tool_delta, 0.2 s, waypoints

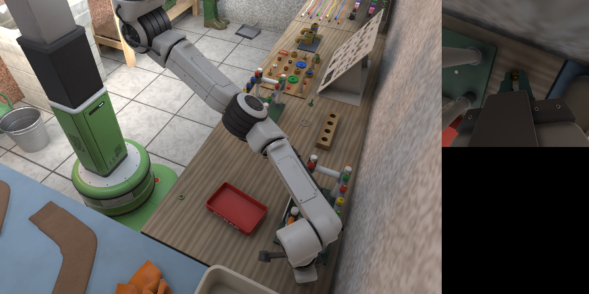R 233 816 283, 29 96 2, 7 0 -100, 17. Base. Camera 837, 1 74 68, 100 -1 0

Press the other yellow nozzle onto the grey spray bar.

R506500480500500500483 B500500500
